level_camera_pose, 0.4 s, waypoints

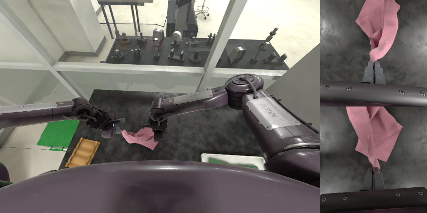R -6 694 231, 0 100 5, 0 -5 100, 3. L -237 664 245, 16 98 10, -1 10 -99, 2. Base. Head 0 58. Camera 1622, 0 85 53, 100 0 0
R498674308500600505500495600003 L441666311516598510499510401002 B500500500 E500500

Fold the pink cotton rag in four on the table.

R504660312499599511497489599005 L443658312509599513504512401000
